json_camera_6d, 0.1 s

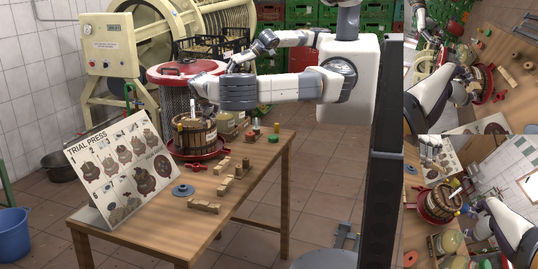R 146 -247 1734, -26 84 47, -93 -9 -35, 32, tips 15 23 125, 24 70 125, 7 70 125, -10 40 66, -22 39 59. L 17 -49 1497, -23 79 57, -51 40 -76, 19, tips 15 -31 123, 24 -66 125, 6 -66 125, -10 -42 56, -22 -42 51. Base. Camera 1530, -7 -92 -38
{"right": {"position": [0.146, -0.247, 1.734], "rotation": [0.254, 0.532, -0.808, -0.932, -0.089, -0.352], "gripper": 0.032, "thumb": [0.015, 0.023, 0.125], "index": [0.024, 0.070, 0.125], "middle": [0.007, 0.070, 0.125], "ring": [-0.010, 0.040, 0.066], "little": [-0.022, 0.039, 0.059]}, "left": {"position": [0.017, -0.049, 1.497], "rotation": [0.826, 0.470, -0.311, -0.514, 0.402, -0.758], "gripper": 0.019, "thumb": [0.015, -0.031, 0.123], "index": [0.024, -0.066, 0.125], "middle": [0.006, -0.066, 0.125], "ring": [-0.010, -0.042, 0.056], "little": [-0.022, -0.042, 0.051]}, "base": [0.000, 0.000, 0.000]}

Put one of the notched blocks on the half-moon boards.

{"right": {"position": [0.146, -0.247, 1.735], "rotation": [0.254, 0.531, -0.808, -0.932, -0.089, -0.352], "gripper": 0.032, "thumb": [0.016, 0.023, 0.125], "index": [0.024, 0.070, 0.125], "middle": [0.006, 0.070, 0.125], "ring": [-0.010, 0.040, 0.065], "little": [-0.021, 0.039, 0.059]}, "left": {"position": [0.002, -0.077, 1.541], "rotation": [0.827, 0.477, -0.296, -0.507, 0.409, -0.759], "gripper": 0.004, "thumb": [0.016, -0.045, 0.119], "index": [0.023, -0.058, 0.123], "middle": [0.005, -0.059, 0.122], "ring": [-0.010, -0.042, 0.057], "little": [-0.021, -0.041, 0.052]}, "base": [0.000, 0.000, 0.000]}
